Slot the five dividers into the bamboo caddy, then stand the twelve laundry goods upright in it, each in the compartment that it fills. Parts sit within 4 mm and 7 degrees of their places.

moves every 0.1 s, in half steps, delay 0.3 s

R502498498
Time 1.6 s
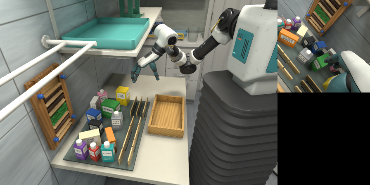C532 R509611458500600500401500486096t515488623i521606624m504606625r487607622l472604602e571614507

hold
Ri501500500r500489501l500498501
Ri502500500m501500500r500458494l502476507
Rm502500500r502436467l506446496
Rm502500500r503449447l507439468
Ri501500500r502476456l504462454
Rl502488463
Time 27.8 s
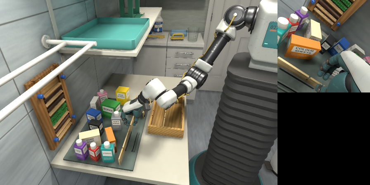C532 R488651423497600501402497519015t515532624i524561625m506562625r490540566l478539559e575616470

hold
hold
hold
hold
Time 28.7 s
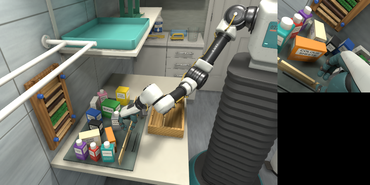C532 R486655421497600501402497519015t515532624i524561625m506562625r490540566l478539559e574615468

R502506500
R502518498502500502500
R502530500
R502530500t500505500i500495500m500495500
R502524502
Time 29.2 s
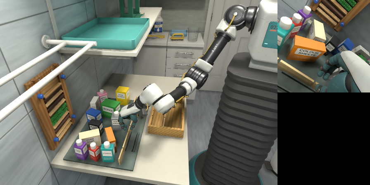C532 R486656421497600501402497519015t515532624i524561625m506562625r490540566l478539559e574615468

R504512500i499495500m500494500
R504504500t500504500i499495500m500494500
Rt499504500i500495500m500494500
Rt499500500i500495500m500497500
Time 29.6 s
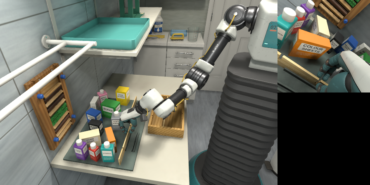C532 R486662421496600502402496519008t515535624i524558625m506558626r490540566l478539559e575616467

R502496500t500505498i499498499m500498498
Rt501511496i498497498m499496497r500500497l501500498
R502490500t502516494i498496497m499494496
R502474500t502514495i499494497r500500497l501500497
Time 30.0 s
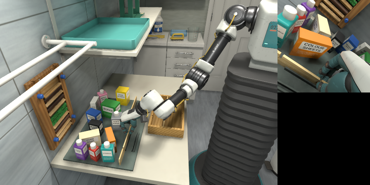C532 R486663421496600501402495519002t515536625i524554626m507554626r490540566l478539559e576616467

R506452501500496500500t502514495i499493497r500500497l501500497
R512432501500488500500m500493497
R524430502500472500500r500500497l500500498
R536444502498452500500r500500497l500500498
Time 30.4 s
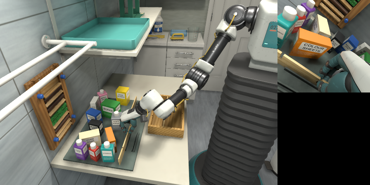C532 R486661421496600502402496519000t515539624i523554625m506554625r490540563l479539557e575616467

R546462503498438500500
R552474503500428500500r500501497l500501498
R556480502500424500500
R557482498500422500500
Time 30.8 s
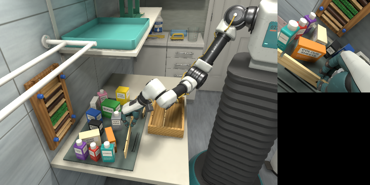C532 R490650421496600500400496503000t516538624i524554625m507554625r490540560l479539554e576618474

R557482498498422498500r499501499l500501499
R555482497498422498500
R554484501498422498500
R552484503500422500500r500502499l500501499
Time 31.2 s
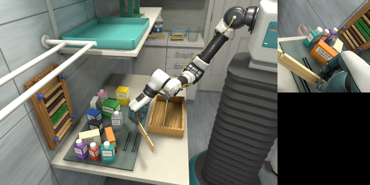C532 R500646422496600499410496456000t516538624i524554625m507554625r490541557l479540552e576619491

R549488509500424500500
R545490513498424500500
R542492518498424498500
R542492520500422498500
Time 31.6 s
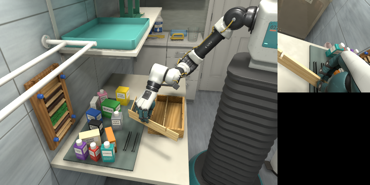C532 R510644422497600497444496417000t516538624i524554625m507554625r490542556l478541551e570614507

R542492524500424498500
R540494526500424498500
R539494532500424498500
R541494536498424498500
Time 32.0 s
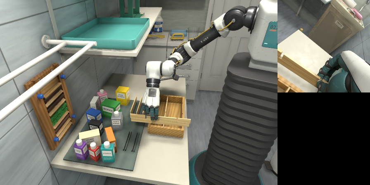C532 R518643425499600496492496400000t516538624i524554625m507554625r490543556l478542551e562603518

R544494543500424498500
R545494549500422500500
R548496557500422500500
R551496568500424498500
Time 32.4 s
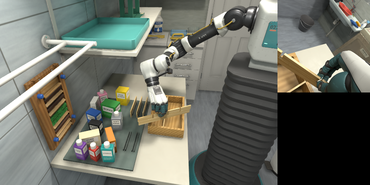C532 R526642431501600496541496409000t516538624i524554625m507554625r490543556l478542551e557595520

R553500574500426498500
R553508574500430498500
R544518563502444500500
R530528543502462500500
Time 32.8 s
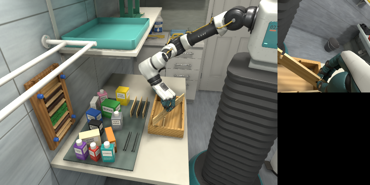C532 R536642441503600496581496441000t516538624i524554625m507554625r490543556l478542551e555592521

R514528522502480500500
R505516507
hold
hold
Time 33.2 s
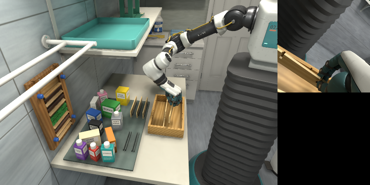C532 R544645453504600498597496476000t516538624i524554625m507554625r490543556l478542551e556590525

hold
hold
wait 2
R500498496
hold
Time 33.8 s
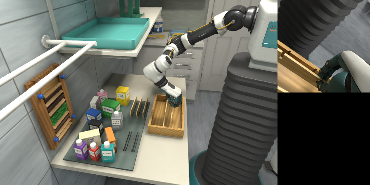C532 R545647454504600498598496479000t516538624i524554625m507554625r490543556l478542551e557592525

R502498498
hold
hold
R506508499496496500500
R510518499492494501500
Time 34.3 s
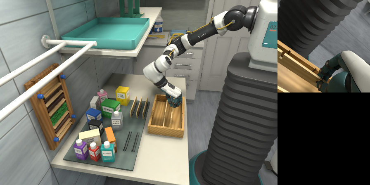C532 R545648454504600498598495479000t516538624i524554625m507554625r490543556l478542551e557593524

R510522499
R506516499
R502510500
R502506502
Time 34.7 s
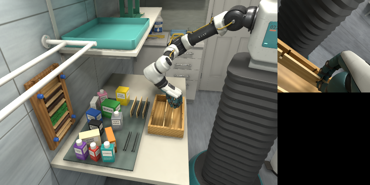C532 R546649454504600496598495481000t516538624i524554625m507554625r490543556l478542551e558594525

R502504502502500500500
R502506498504500498500
R502508496506500499500
R500510496506500499500
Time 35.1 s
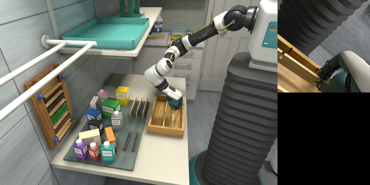C532 R546652454504600495598495482000t516538624i524554625m507554625r490543556l478542551e560595525

R500512496
R502516498
R502514500
R502510500
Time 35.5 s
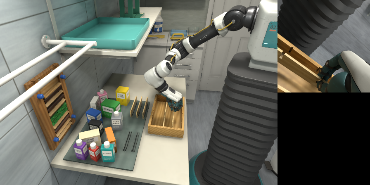C532 R546654454505600498598495482000t515538624i524554625m507554625r490543556l478542551e561599522

R500500498t503513495i499494498m499492496
R500494498
hold
hold
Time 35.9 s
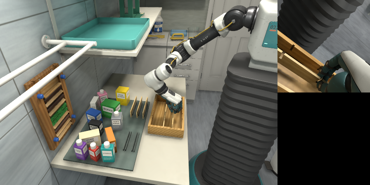C532 R546657454505600498598495482000t516538624i524554625m507554625r490543556l478542551e563602520

R502496498
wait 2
R500498500500494498500
R498498500500488496500
R498500498502490496500
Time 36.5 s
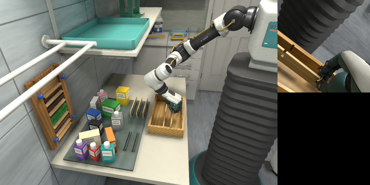C532 R546657454505600498598495482000t517539624i524554625m507553625r490543556l478542551e563602520

R498502498
R498502500t500513496m498494497
R498500500
R496500500500500500500
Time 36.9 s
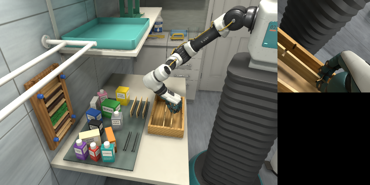C532 R545657454507600499599493487000t517538624i524555625m507553625r490543556l478542551e564604517

R496500500
R500500500
R504502498
R506502499
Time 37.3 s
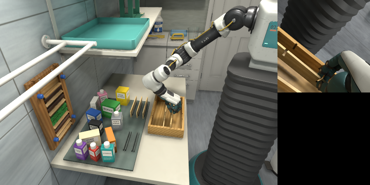C532 R545657454507600499599493487000t516539624i524555626m505553625r490543556l478542551e564605516

Ri498492497
hold
hold
R504498498
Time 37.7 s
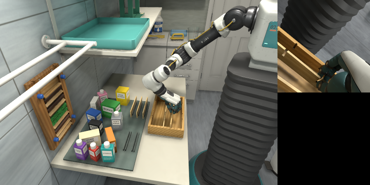C532 R545657454507600499599493487000t516539624i524555625m505553625r490543556l478542551e564605516

R504494498
R504490498
R502488498
hold
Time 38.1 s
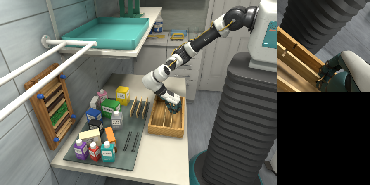C532 R545657454507600499599493487000t516539624i524554625m505553625r490543556l478542551e564605516

hold
hold
R502500498500498502500
R504502498502496502500
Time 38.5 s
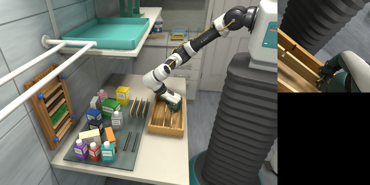C532 R545656454507600499599493487000t516538624i524554625m505553625r490543556l478542551e563604517

R504504498
R502504498t500513495m501495497
R498502500
R496500502
R496500502
